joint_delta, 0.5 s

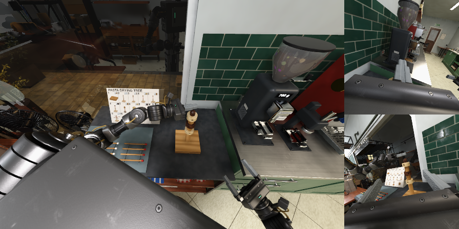R joints 22 55 -89 117 36 25 -144, 373 -130 1092, 48 84 24, 87 -50 0, 110. L joints 17 36 -24 120 -25 -12 -131, 555 134 1188, 68 -74 -3, -74 -68 0, 0. Torso joints 917. Base. Camera 120 37 1611, 58 31 -75, 47 -88 0

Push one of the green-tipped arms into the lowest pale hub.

R500500500500500500500500 L546622518437400662601525 B500500500
